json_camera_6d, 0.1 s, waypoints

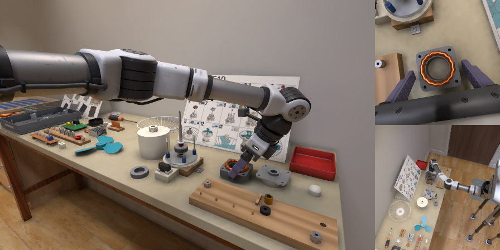R 152 117 594, -40 74 54, 54 -29 79, 94. Base. Camera 1140, -3 -95 -32
{"arm": {"position": [0.152, 0.117, 0.594], "rotation": [-0.740, -0.608, 0.286, 0.540, -0.285, 0.792], "gripper": 0.094}, "base": [0.000, 0.000, 0.000]}

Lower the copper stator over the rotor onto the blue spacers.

{"arm": {"position": [0.148, 0.126, 0.600], "rotation": [-0.740, -0.608, 0.287, 0.541, -0.285, 0.791], "gripper": 0.094}, "base": [0.000, 0.000, -0.001]}
